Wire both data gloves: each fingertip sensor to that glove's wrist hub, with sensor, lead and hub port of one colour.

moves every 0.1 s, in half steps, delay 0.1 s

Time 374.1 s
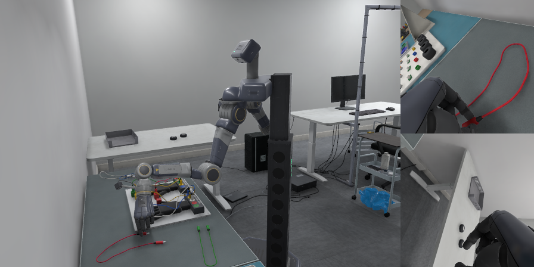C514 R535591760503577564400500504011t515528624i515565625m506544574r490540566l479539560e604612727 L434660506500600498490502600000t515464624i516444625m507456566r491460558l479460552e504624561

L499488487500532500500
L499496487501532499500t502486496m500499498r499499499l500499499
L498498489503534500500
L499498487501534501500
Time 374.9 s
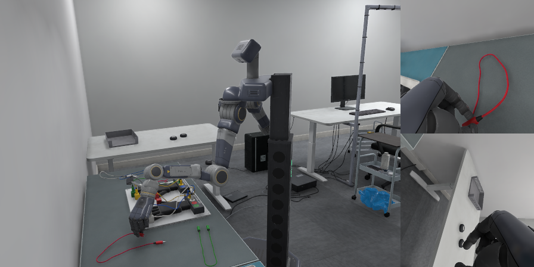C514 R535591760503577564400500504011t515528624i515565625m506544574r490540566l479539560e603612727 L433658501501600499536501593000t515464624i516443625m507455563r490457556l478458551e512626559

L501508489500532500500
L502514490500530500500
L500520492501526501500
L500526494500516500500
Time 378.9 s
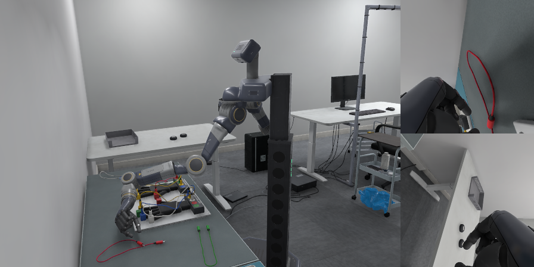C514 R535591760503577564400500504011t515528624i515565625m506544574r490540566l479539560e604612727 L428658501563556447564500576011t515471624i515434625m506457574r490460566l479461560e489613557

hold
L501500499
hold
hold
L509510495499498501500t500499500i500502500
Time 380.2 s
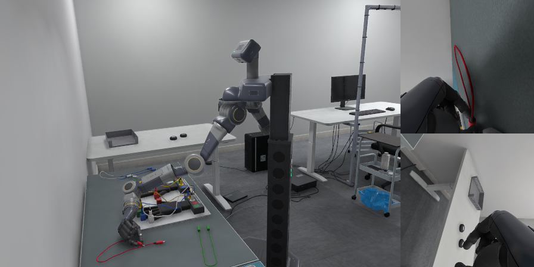C514 R535591760503577564400500504011t515528624i515565625m506544574r490540566l479539560e604612727 L431667499564555447562503578003t515467623i516441624m506457573r490460565l479460559e488612558

L503506500t502495499i501504499m500500497r500500497l501500497
hold
Lt501497500i500503500m500500497r500500497
Lt501499500i500501500m500500497r500500497l500500498
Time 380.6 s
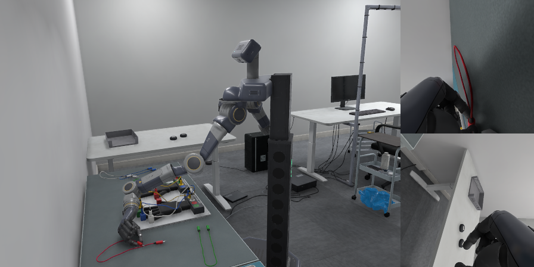C514 R535591761503577564400500504011t515528624i515565625m506544574r490540566l479539560e604612727 L431667499564555447562503578002t514466623i516442624m506456571r490460563l479461556e487612559

Lt501497499i500503499m500500497r500499498l500499498
L506510500t502492497i501508497m500500497r500499498
L507512502t502488496i502511496m500500497r500499498l500499498
Lt502489497m500500497r500499498
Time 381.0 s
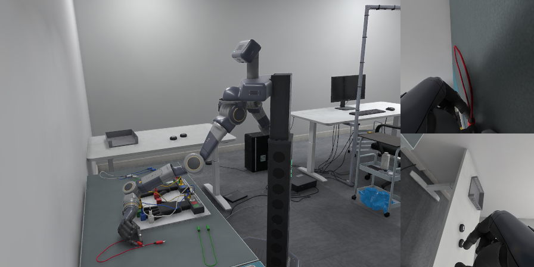C514 R535591761503577564400500504011t515528624i515565625m506544574r490540566l479539560e604612727 L430667499564555447562504578001t514465623i516442624m506456567r490459560l479460554e487612559

Li502512496r500499498l500499498
Lm500499498r500499498
Lm500499498
Lt502490497r499499498l500499499
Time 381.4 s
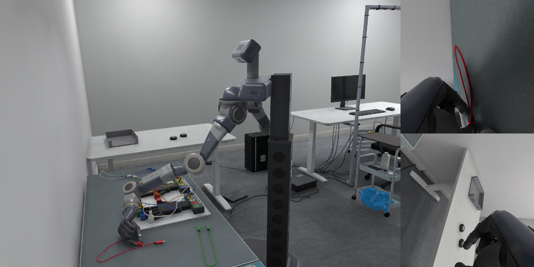C514 R535591761503577564400500504011t515528624i515565625m506544574r490540566l479539560e604612727 L431667499564555446562504578000t514463623i516442624m507456564r490458557l478459552e487612559

hold
hold
L506498500
L504480499504502499500
L499450496501506499500i502514495r500499500
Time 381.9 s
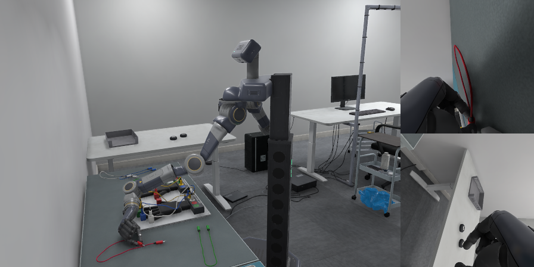C514 R535591761503577564400500504011t515528624i515565625m506544574r490540566l479539560e604612727 L431666499564556447562503578000t514463623i516442624m507455563r490458556l478458551e488612559

L495424497499510499500t501494498i501509497
L490410498497514497500t501498500i501505499
L485400495496520496500e520498474
L483396493497524494500m500500501r500500501l501501501
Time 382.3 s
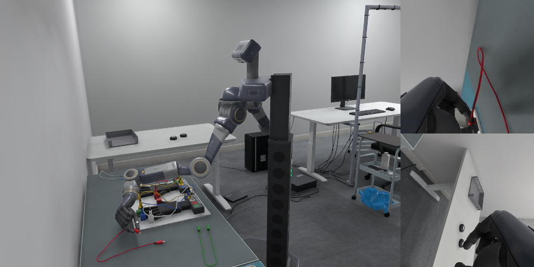C514 R535591760503577564400500504011t515528624i515565625m506544574r490540566l479539560e604612727 L428649498560554441569503572001t514465624i516442625m507455563r490457556l478458551e493615555

L485396495497524494500t501495499
L488396495495524494500t501494498
L488396495493526495500i501505498m500500501
L489396497495526497500
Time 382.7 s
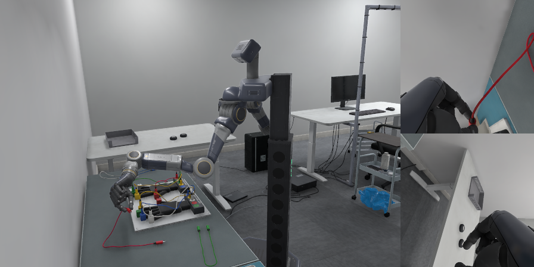C514 R535591760503577564400500504011t515528624i515565625m506544574r490540566l479539560e604612727 L424626496549550429582501557001t515465624i516442625m507455564r490457557l479459552e497614550

L492394497495524497500e502480472
L493396495496524496500e499474469
L495396497496524496500e494472473
L495394497496522498500e492470473
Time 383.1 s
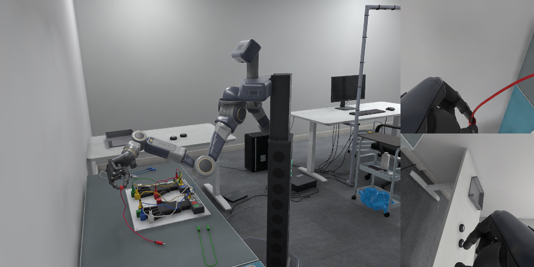C514 R535591760503577564400500504011t515528624i515565625m506544574r490540566l479539560e604612727 L422606495537546420591501542001t515465624i517442625m507455564r490457557l479459552e498610544

L496394498496522498500
L499394499496522498500
L500394497496522498500
L500394497496522498500
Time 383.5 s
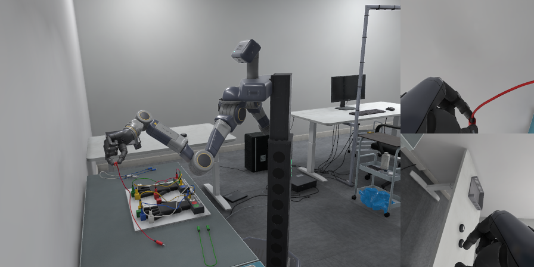C514 R535591760503577564400500504011t515528624i515565625m506544574r490540566l479539560e604612727 L420580495521543412597500524001t515465624i517442625m507455564r490457557l479459552e495603538

L500394497494520500500e486446472
L501394499494520500500t501494499i500507498e486440472
L503394500497520500500t501495499i500506499e484438476
L503394500497520500500t501494498i501507498e485438481
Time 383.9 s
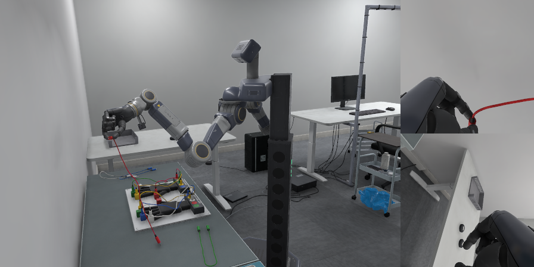C514 R535591760503577564400500504011t515528624i515565625m506544574r490540566l479539560e604612727 L419556494507539408600500508001t515465624i516443625m507455564r490457557l479459552e492591532

L503394500496518501500t501492498i501508498m500500499r500500499e485434484
L504394499496518501500t501490497i501509496l500500499
L504394499496518501500t502489497i502511496
L504398499496516501500t501487496i502512495
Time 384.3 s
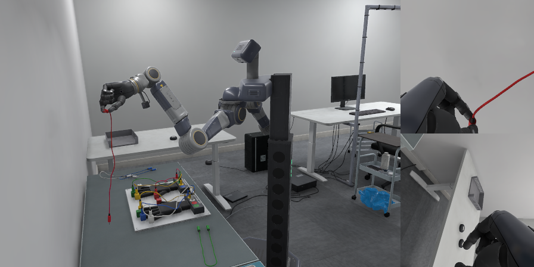C514 R535591760503577564400500504011t515528624i515565625m506544574r490540566l479539560e604612727 L418536494496537407600500495001t515465624i516443625m507455564r490457557l479459552e488576528

L506406500496516501500t502486495i503513495
L506422500497512500500i502513495
L504442502497508500500
L503468500499504501500t502489497i501511496m500499499l500499500
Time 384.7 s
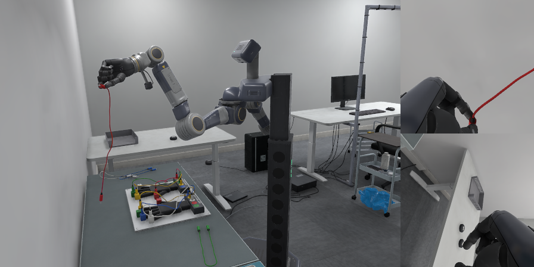C514 R535591760503577564400500504011t515528624i515565625m506544574r490540566l479539560e604612727 L418514494485535407599500483000t515464624i517443625m507455563r490457556l478459551e486561528

Lt501491497i501510496
Lt501496499i501505498
Lt501495499m500501501l501500500
Ll501501501
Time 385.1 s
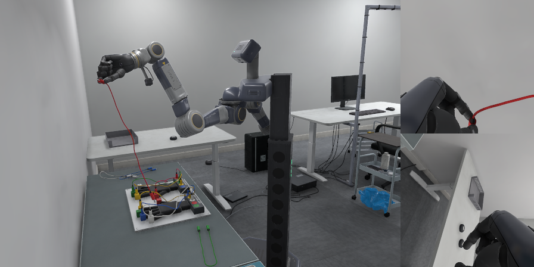C514 R535591760503577564400500504011t515528624i515565625m506544574r490540566l479539560e604612727 L418511494483534408598500482001t514465624i516443624m507454563r490457556l478458551e486558528

Lr500500501
hold
hold
hold
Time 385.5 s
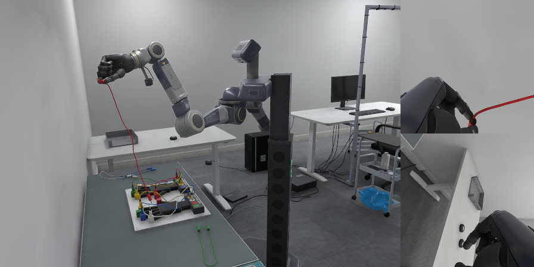C514 R535591760503577564400500504011t515528624i515565625m506544574r490540566l479539560e604612727 L418511494483534407598500482001t514465624i516443624m507456564r490457557l478459552e486558528

hold
hold
hold
hold
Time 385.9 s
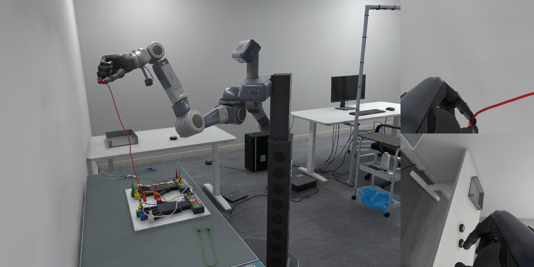C514 R535591760503577564400500504011t515528624i515565625m506544574r490540566l479539560e604612727 L418511494483534407598500482001t514465624i516443624m507456564r490457557l478459552e486558528

hold
hold
hold
hold
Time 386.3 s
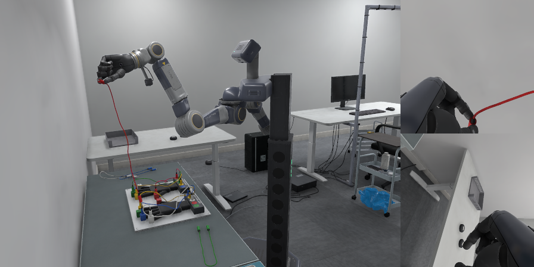C514 R535591760503577564400500504011t515528624i515565625m506544574r490540566l479539560e604612727 L418511494483534407598500482001t514465624i516443624m507456564r490457557l478459552e486558528

hold
hold
hold
hold
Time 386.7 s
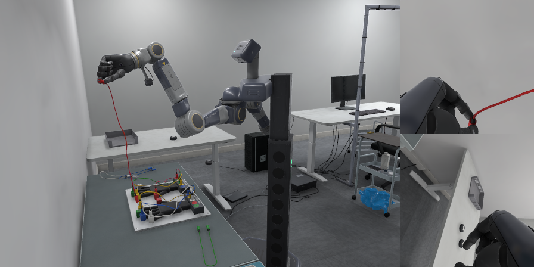C514 R535591760503577564400500504011t515528624i515565625m506544574r490540566l479539560e604612727 L418511494483534407598500482001t514465624i516443624m507456564r490457557l478459552e486558528

hold
hold
hold
hold
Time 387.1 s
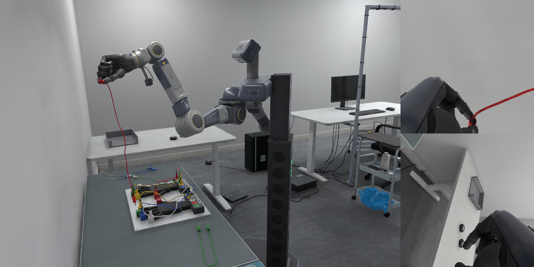C514 R535591760503577564400500504011t515528624i515565625m506544574r490540566l479539560e604612727 L418511494483534407598500482001t514465624i516443624m507456564r490457557l478459552e486558528

B495503500
B485508500
B474514500
B464519500
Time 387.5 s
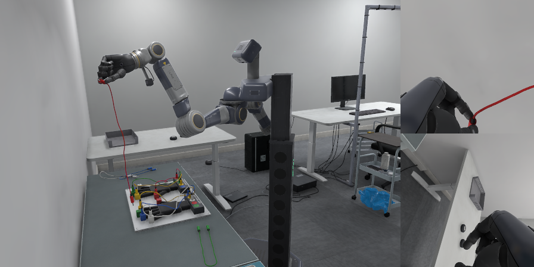C514 R537592758503577564400500504011t515528624i515565625m506544574r490540566l479539560e606612725 L420511492483534407598500482001t514465624i516443624m507456564r490457557l478459552e488558526

B456524500
B450527500
B447529500
B446529500
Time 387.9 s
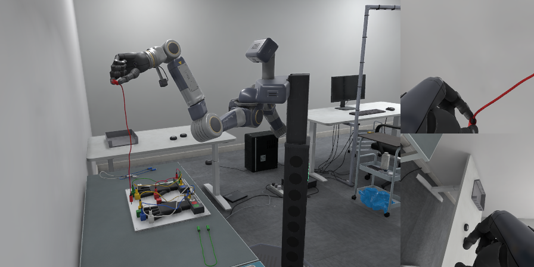C514 R554591739503577564400500504011t515528624i515565625m506544574r490540566l479539560e620612708 L437511473483534407598500482001t514465624i516443624m507456564r490457557l478459552e502558509

B447529500
B450527500
Lt501493498i500504499m500500501 B456524500
L501498504 B464519501
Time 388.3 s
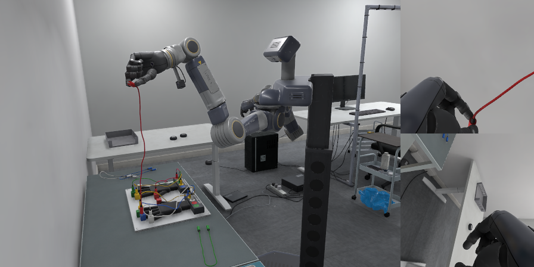C514 R571591719503577564400500504011t515528624i515565625m506544574r490540566l479539560e637612688 L454512453483534408598500482001t515465624i516443624m507456564r490457557l478459552e519558489

B473514501
Lt501494498i501506498 B484509500
hold
hold
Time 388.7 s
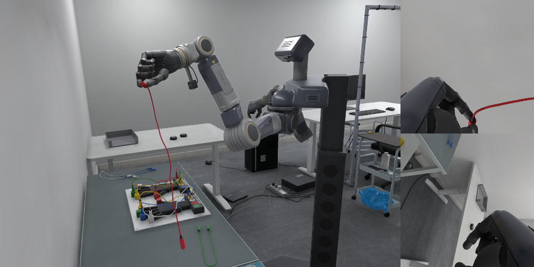C514 R579591710502577564400500504011t515528624i515565625m506544574r490540566l479539560e646612678 L462511443483534408598500482001t515464624i516442625m507456564r490457557l478459552e529558479

hold
hold
hold
L509498495
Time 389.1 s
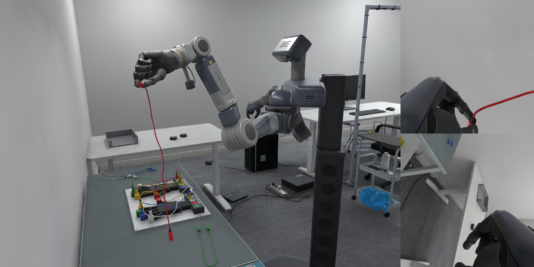C514 R577592712503577564400500504011t515528624i515565625m506544574r490540566l479539560e646612678 L460511445484534407598500482001t515465624i516442625m507456564r490457557l478459552e529558479

hold
hold
L481504517500498500500
L462510529500496500500
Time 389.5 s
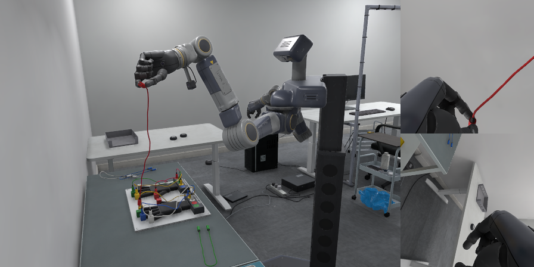C514 R578591711503577564400500504011t515528624i515565625m506544574r490540566l479539560e646612678 L461512444483534407598500482001t515465624i516442625m507456564r490457557l478459552e529558479

L443514541500494500500
L429518550500490500500
L420524555506488500500
L416528556511488501500
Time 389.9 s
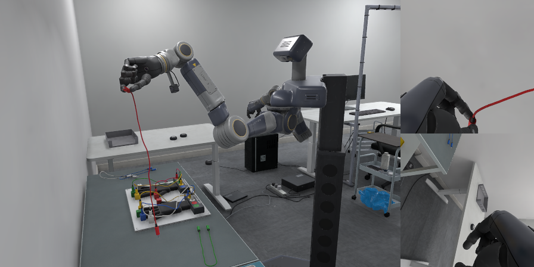C514 R578591711503577564400500504011t515528624i515565625m506544574r490540566l479539560e646612678 L446516454490535407599500489001t515465624i516442625m507456564r490457557l478459552e522557485

L420538555516488499500i501507498
L429550550521486500500t501492498i501508498m500500499r500500499
L444568537524486500500t501493498i501507498l500500499
L462582523525486501500t501492498i501508498
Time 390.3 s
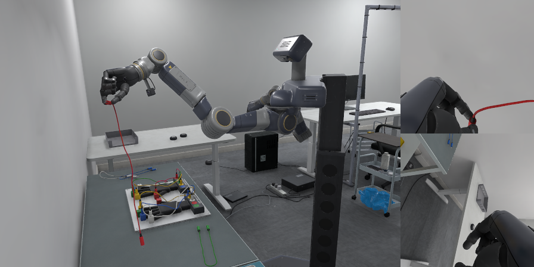C514 R578591711503577564400500504011t515528624i515565625m506544574r490540566l479539560e646612678 L429526466500548412600500500000t515465624i516443625m507456564r490457557l478459552e512552500

L482586513527484503500t501493498i501507498m500499499
L495582510527486503500t500494498i501506498
L502574514524488503500m500500501l500500501
L506564522524488503500r500500501
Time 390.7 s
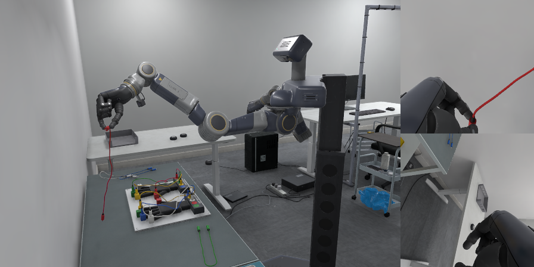C514 R578591711503577564400500504011t515528624i515565625m506544574r490540566l479539560e646612678 L426546470508564424599500511001t514465624i516443625m507455563r490457556l478459551e508556505

L507558532525486504500e497524508
L508556536524486506500e495524507
L509554543524486506500e498530510
L510554547527486506500
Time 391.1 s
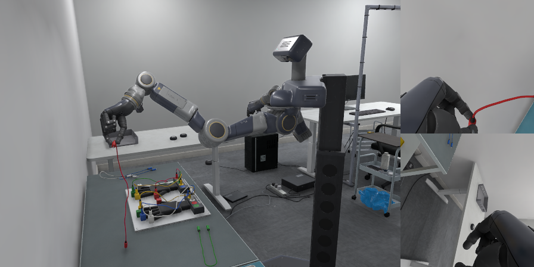C514 R578591711503577564400500504011t515528624i515565625m506544574r490540566l479539560e646612678 L427560477513577438598501522001t514465624i516443625m507455564r490457557l478459552e508563506

L511554554531484507500
L512554562532484509500
L515554565531484510500
L515554567532482512500
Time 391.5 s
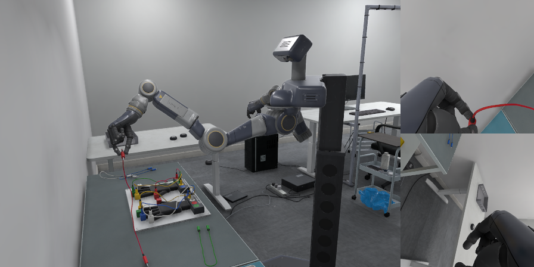C514 R578591711503577564400500504011t515528624i515565625m506544574r490540566l479539560e646612677 L429573491514590459594500533001t514465624i516443625m507455564r490457557l478459552e507571510

L515552567532482512500
L516550566530482513500
L515552567530484516500
L516552569530484516500
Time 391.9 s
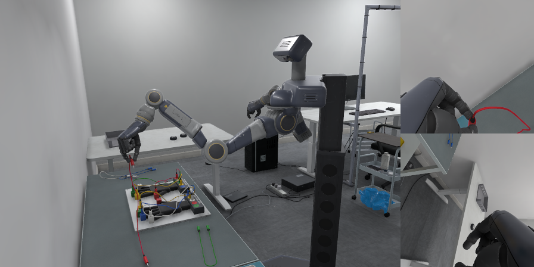C514 R578591711503577564400500504011t515528624i515565625m506544574r490540566l479539560e646612677 L432585507508598483589501546001t514465624i516443625m507455564r490457557l478459552e509583515

L517552570530484516500
L517554570529482517500
L519556575527482519500e532566530
L518558578527484519500e538566530
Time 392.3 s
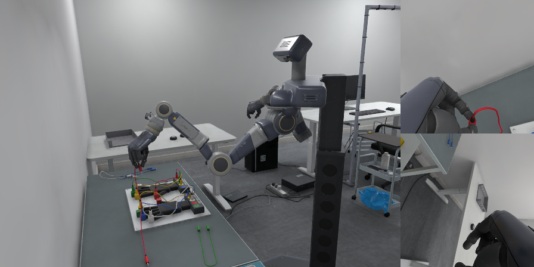C514 R578591711503577564400500504011t515528624i515565625m506544574r490540566l479539560e646612678 L434598524495600506582501557001t514465624i516443625m507455564r490457557l478459552e513598522

L518558580529484520500e545566535
L518558583526484520500
L519560585523484520500
L519562585521486521500
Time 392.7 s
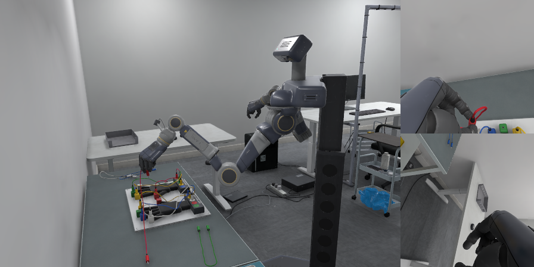C514 R578591711503577564400500504011t515528624i515565625m506544574r490540566l479539560e646612678 L437609540481596522575500566001t514465624i516443625m507455564r490457557l478459552e523612529

L519562585520488520500
L518564583517488517500
L517570576516488515500
L515576567512492513500
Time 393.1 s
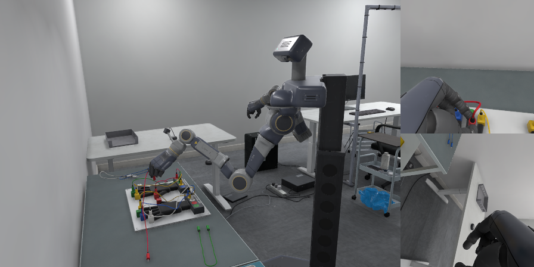C514 R578591711503577564400500504011t515528624i515565625m506544574r490540566l479539560e646612678 L440623560465588533568500573001t514465624i516443625m507455564r490457557l478459552e536623536

L510580547508496509500
L506580524t502494499l501500500
L502568509
L503550500
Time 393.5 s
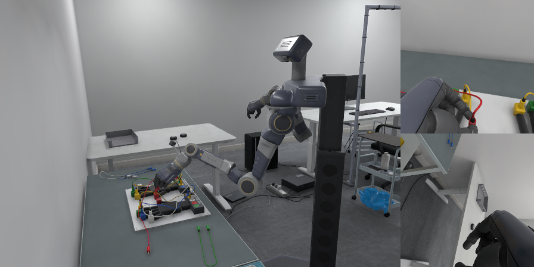C514 R578591711503577564400500504011t515528624i515565625m506544574r490540566l479539560e646612678 L442642571457583537565500576001t514465624i516443625m507455564r490457557l478459552e547629539

L503526497
hold
hold
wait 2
L499498499
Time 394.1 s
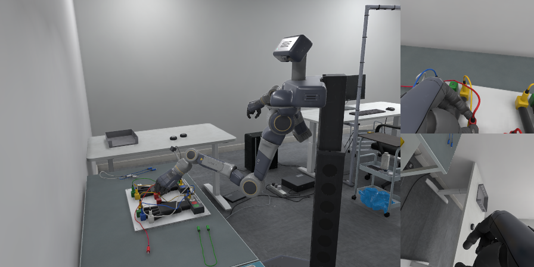C514 R578591711503577564400500504011t515528624i515565625m506544574r490540566l479539560e646612678 L442647571457583537565500576001t515465624i516443625m507455564r490457557l479459552e549630538

hold
L499498499
hold
hold
